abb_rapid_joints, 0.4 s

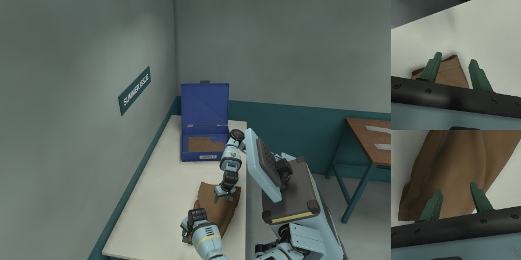R joints 141 27 -99 124 -87 84 -28, 420 -80 129, 21 -3 -98, 82 55 16, 52. L joints 131 44 -91 104 -91 83 121, 556 194 134, 22 -8 -97, 84 -49 23, 52. Torso joints 341. Base. Camera 394 940 1292, 14 -82 -55, -98 -17 1
T_ROB_R: MoveAbsJ [141.3,27.5,-98.6,123.6,-86.8,83.9,-27.9], vmax, fine, tool0;
T_ROB_R: g_MoveTo 52.3;
T_ROB_L: MoveAbsJ [130.7,44.2,-91.1,104.3,-91.4,83.1,120.7], vmax, fine, tool0;
T_ROB_L: g_MoveTo 52.3;
Set_torso [341.4];
Set_base [0.0,0.0,0.0];

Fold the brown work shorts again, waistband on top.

T_ROB_R: MoveAbsJ [140.1,16.8,-97.2,116.5,-85.0,85.4,-39.9], vmax, fine, tool0;
T_ROB_R: g_MoveTo 56.3;
T_ROB_L: MoveAbsJ [129.4,39.4,-90.2,96.8,-86.3,85.6,102.9], vmax, fine, tool0;
T_ROB_L: g_MoveTo 56.3;
Set_base [0.1,0.1,0.0];
